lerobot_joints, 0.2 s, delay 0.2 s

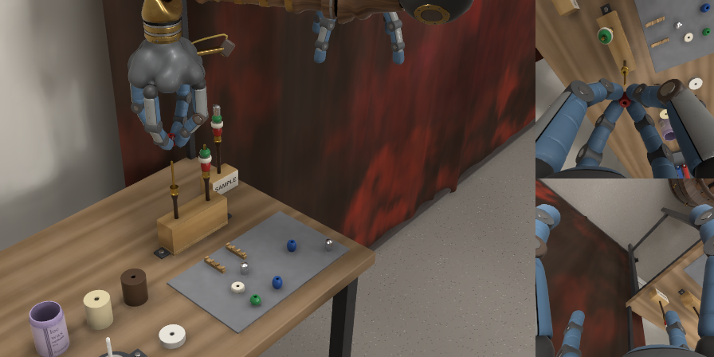R joints 16 18 -21 91 7 -107 -83, 659 -231 278, 0 0 -100, 0 100 0, 195, tips 0 -110 179, 109 0 179, 0 109 179, -109 0 179. L joints -50 38 83 85 -38 -90 -5, 662 247 235, 0 0 -100, -89 -45 0, 14, tips 0 16 178, 16 0 179, -1 -17 178, -17 0 179. Torso joints 744. Camera -237 864 852, 61 -57 -55, -68 -73 0
{"right_j1.pos": 15.7, "right_j2.pos": 17.6, "right_j3.pos": -21.5, "right_j4.pos": 90.5, "right_j5.pos": 6.6, "right_j6.pos": -106.7, "right_j7.pos": -83.2, "right_grip.pos": 100, "right_thumb_x.pos": 0.0, "right_thumb_y.pos": -109.6, "right_thumb_z.pos": 178.9, "right_index_x.pos": 109.4, "right_index_y.pos": 0.0, "right_index_z.pos": 179.0, "right_middle_x.pos": 0.0, "right_middle_y.pos": 109.4, "right_middle_z.pos": 179.0, "right_ring_x.pos": -109.4, "right_ring_y.pos": 0.0, "right_ring_z.pos": 179.0, "left_j1.pos": -50.0, "left_j2.pos": 38.1, "left_j3.pos": 83.0, "left_j4.pos": 85.2, "left_j5.pos": -37.7, "left_j6.pos": -90.2, "left_j7.pos": -4.6, "left_grip.pos": 7, "left_thumb_x.pos": 0.0, "left_thumb_y.pos": 16.3, "left_thumb_z.pos": 178.4, "left_index_x.pos": 16.5, "left_index_y.pos": 0.3, "left_index_z.pos": 178.8, "left_middle_x.pos": -0.6, "left_middle_y.pos": -16.8, "left_middle_z.pos": 178.4, "left_ring_x.pos": -16.6, "left_ring_y.pos": 0.5, "left_ring_z.pos": 178.6, "t1.pos": 744.0}

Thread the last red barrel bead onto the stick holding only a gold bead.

{"right_j1.pos": 15.7, "right_j2.pos": 17.5, "right_j3.pos": -21.5, "right_j4.pos": 90.6, "right_j5.pos": 6.6, "right_j6.pos": -106.7, "right_j7.pos": -83.2, "right_grip.pos": 100, "right_thumb_x.pos": 0.0, "right_thumb_y.pos": -109.6, "right_thumb_z.pos": 178.9, "right_index_x.pos": 109.4, "right_index_y.pos": 0.0, "right_index_z.pos": 179.0, "right_middle_x.pos": 0.0, "right_middle_y.pos": 109.4, "right_middle_z.pos": 179.0, "right_ring_x.pos": -109.4, "right_ring_y.pos": 0.0, "right_ring_z.pos": 179.0, "left_j1.pos": -49.0, "left_j2.pos": 36.9, "left_j3.pos": 83.1, "left_j4.pos": 81.5, "left_j5.pos": -36.6, "left_j6.pos": -87.0, "left_j7.pos": -3.5, "left_grip.pos": 0, "left_thumb_x.pos": 0.0, "left_thumb_y.pos": 13.1, "left_thumb_z.pos": 176.7, "left_index_x.pos": 10.7, "left_index_y.pos": -0.5, "left_index_z.pos": 176.0, "left_middle_x.pos": -0.6, "left_middle_y.pos": -11.4, "left_middle_z.pos": 175.9, "left_ring_x.pos": -10.8, "left_ring_y.pos": 0.6, "left_ring_z.pos": 175.8, "t1.pos": 744.0}
